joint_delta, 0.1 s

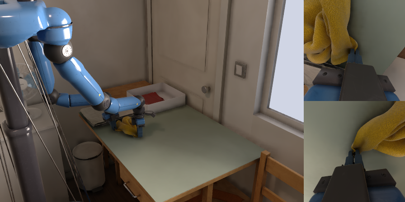R joints -23 27 49 0 -76 -140, 536 -19 18, 0 0 -100, 29 96 0, 8. L joints -11 -3 89 -2 -76 -76, 440 153 14, 17 1 -98, -98 -4 -17, 3. Torso joints 796. Base. Camera -198 -1422 949, 46 79 -41, 86 -51 -2

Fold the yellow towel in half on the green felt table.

R500501497500501502499 L502502495500502498499 B500500500
